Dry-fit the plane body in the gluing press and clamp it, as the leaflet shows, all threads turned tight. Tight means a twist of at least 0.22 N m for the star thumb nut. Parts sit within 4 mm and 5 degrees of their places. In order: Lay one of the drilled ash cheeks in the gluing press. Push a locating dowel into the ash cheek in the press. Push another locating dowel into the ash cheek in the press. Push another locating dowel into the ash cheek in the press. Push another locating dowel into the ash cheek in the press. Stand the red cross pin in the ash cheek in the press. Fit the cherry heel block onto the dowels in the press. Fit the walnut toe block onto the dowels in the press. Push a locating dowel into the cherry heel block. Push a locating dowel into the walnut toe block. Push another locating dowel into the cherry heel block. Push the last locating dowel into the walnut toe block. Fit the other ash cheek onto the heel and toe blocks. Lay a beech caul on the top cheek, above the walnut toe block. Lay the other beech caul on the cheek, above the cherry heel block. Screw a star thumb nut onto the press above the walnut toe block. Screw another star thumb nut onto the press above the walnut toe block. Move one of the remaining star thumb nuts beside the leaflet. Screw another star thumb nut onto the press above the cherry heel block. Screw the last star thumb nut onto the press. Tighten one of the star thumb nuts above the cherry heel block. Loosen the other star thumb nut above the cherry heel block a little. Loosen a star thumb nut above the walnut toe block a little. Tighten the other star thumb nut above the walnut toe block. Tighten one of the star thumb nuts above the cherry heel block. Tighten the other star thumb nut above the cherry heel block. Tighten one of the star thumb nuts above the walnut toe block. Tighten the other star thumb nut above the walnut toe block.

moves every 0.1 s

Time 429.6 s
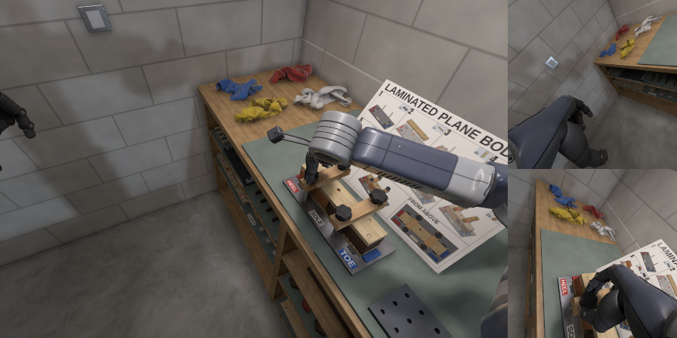C546 R535612354500600501533499594027t517523624i525564626m509566625r490543556l478542551e599567299 L403562322500600500500500400044t515494624i515413625m506456574r490460566l479461559e371555239 E500546

R500500497499528500500
R499500497499528501500e476499517
R499500497499527501500e476491516
R499500497499527500500e477483515
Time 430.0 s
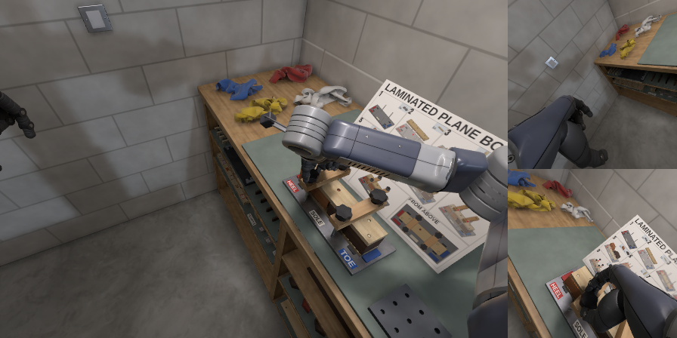C546 R535612354500600501568499573027t517523624i525563626m509566625r490543556l478542551e590566305 L403562322500600500500500400044t515494624i515413625m506456574r490460566l479461559e371555239 E500546

R499500497499526500500e478479513 Le500500502
R499499497499523501500e480480510
R499499498499514501500
hold
